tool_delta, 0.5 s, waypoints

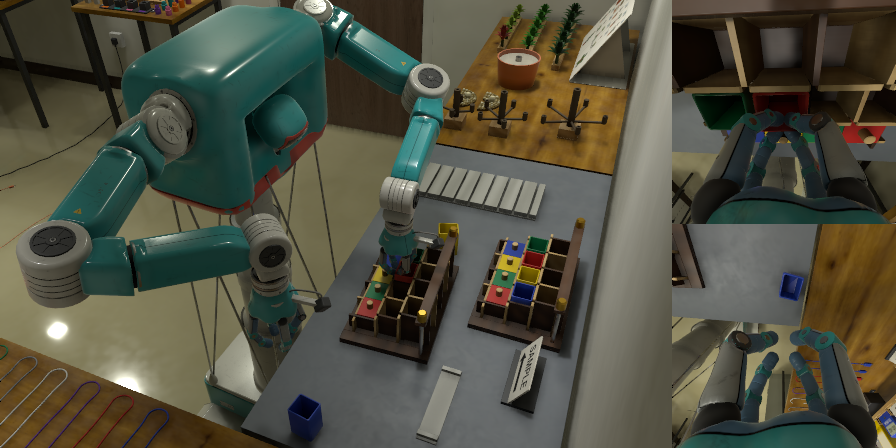R -143 815 713, -2 100 -1, -90 -2 -44, 22, tips 0 -18 123, 18 0 123, 0 18 123, -18 0 123. L 89 964 1033, 0 100 4, 38 4 -93, 7, tips 0 9 122, 9 0 123, 0 -10 122, -9 0 122. Base. Camera 1045, -3 62 78, 100 5 0

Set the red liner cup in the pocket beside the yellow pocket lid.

R500500500500500500499t500500500i500500500m500500500r500500500 L499500501500500500504t500502499i503500500m500499500r495500500 B500500500
